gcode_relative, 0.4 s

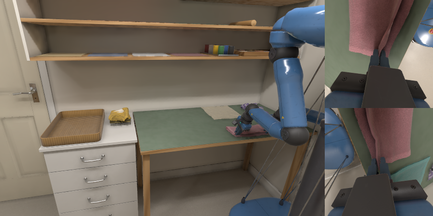R 295 -19 27, 42 0 -91, 91 0 42, 11. L 311 199 26, 42 -1 -91, -91 1 -42, 7. Base. Camera -653 939 620, 91 -20 -36, -21 -98 2

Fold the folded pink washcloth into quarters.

T1 G91 G1 X-1.2 Y-0.7 Z1.1 A-0.1 B1.2 C0.0 S19.5
T2 G91 G1 X-2.0 Y-0.3 Z0.9 A0.4 B1.4 C0.0 S20.4
